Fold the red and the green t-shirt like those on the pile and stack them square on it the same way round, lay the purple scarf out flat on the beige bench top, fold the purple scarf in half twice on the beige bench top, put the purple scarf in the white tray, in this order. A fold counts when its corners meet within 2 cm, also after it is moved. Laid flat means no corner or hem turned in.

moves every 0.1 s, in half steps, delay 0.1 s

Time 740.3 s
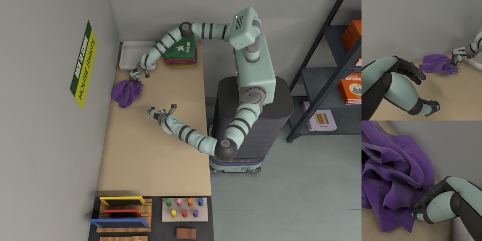C559 R423829523500600500400500500000t512533605i517544606m504547605e506757560 L468787440512567574599500483044t513489605i517433605m504432605e544742362

Rt500507499i500495498m500495500
Rm500495500
R503504503m500495500
Rt502510497m500499499
Rt503518494i499492497m500497497
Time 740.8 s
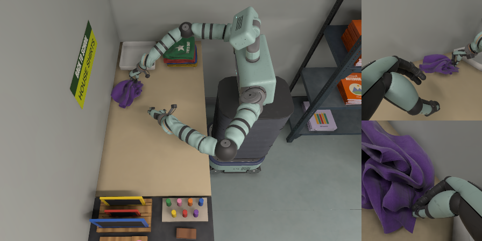C559 R423829523500600500400500500000t511536606i518542605m503541606e506757560 L468787440512567574599500483044t513489605i517433605m504432605e544743362

Rt504525490i498487495m501495496
Rt504524489i498487494
hold
Ri497487494m500493497
R504496501i497488494
R506492502t504520491
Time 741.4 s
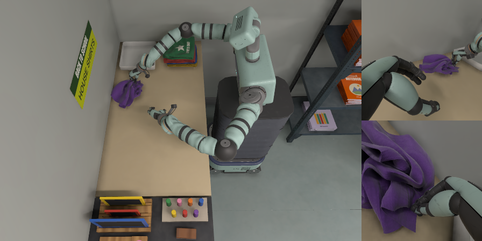C559 R423829523500600500400500500000t512542604i519540605m504542605e506758560 L468787440512567574599500483044t513489605i517433605m504432605e544742362

R508488503i498487494
R512482502500498500500m501493496
R515474501
R515470501t504520491
R515472501m500493496
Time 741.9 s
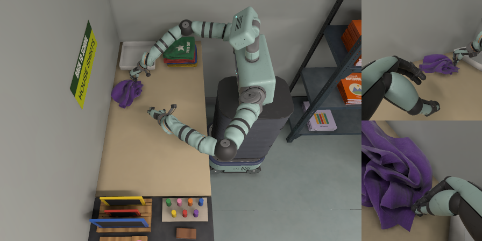C559 R425826523500600500400500499000t511542604i518540605m504542605e507754562 L468787440512567574599500483044t513489605i517433605m504432605e544742362

R515474501 L501498503
R515474499t501498500i499501500m499500500
R518474498t500495500i500502501m499501501
R518474498t500495500i501502501m499501501
R515478499t500497499i501499500m499500500
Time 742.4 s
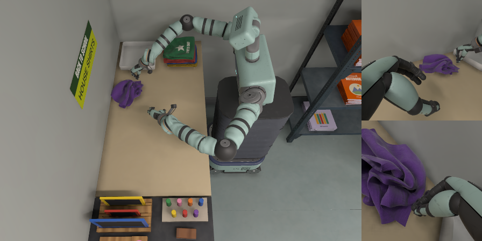C559 R428819523500600500400500499000t511540604i518542606m503543606e508749566 L468787440512567574599500483044t513489605i517433605m504432605e544742362

R513484500
hold
Rt500501500
Ri500499500m500499500
hold
Rt501500500i500501500m500499500
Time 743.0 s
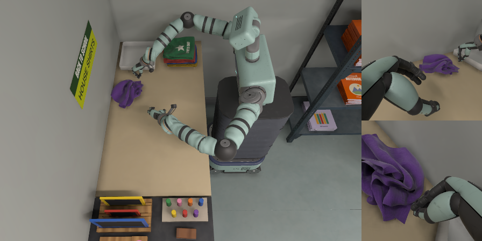C559 R430816522500600500400500499000t511538603i519541605m502542606e509746567 L468787440512567574599500483044t513489605i517433605m504432605e544742362

Rt500499500m500501500
hold
Rt500502499i500498500m500499500
Rt500499500i500501501m500501500
Rt500488501i501510502m499511501
Rt500477501i501520502m499521501
